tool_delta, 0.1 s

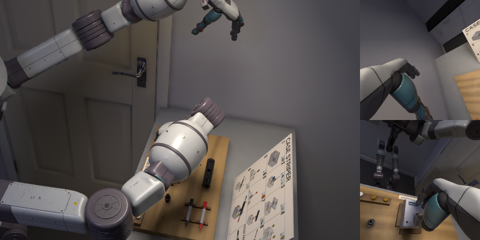R 29 1037 1086, 0 100 -1, -85 0 53, 31, tips 21 31 153, 34 82 155, 9 82 154. L 166 681 1333, -21 93 30, -97 -16 -21, 119, tips 21 14 152, 30 -130 154, 6 -130 154. Base. Camera 1157, 4 63 78, 100 -6 0

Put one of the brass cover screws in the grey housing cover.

R515500494501499538497t500502500i500501500m500500500 L501500499t500500500 B500500500
